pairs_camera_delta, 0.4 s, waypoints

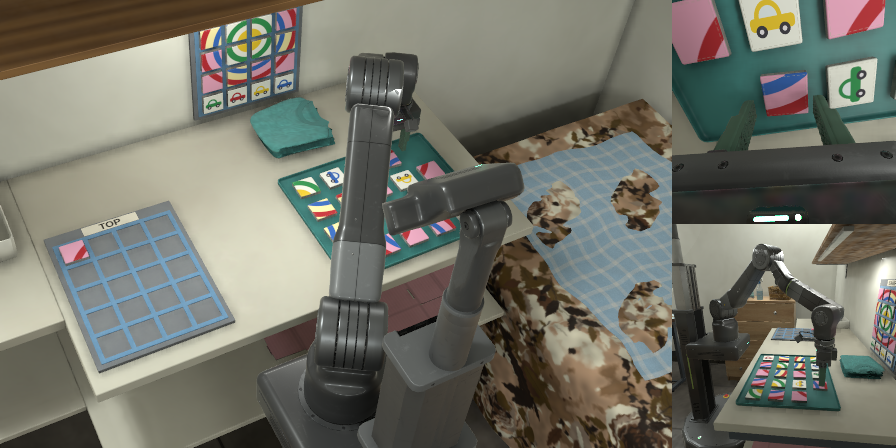R 124 -176 2115, -7 67 74, -91 26 -33, 58. Base. Camera 1473, 7 -67 -74

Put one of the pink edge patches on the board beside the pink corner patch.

position x=-2 y=+3 z=+0 rotation rx=+0.0 ry=-0.2 rz=-0.2 | base forward=+0 left=+0 turn_left=+0.0
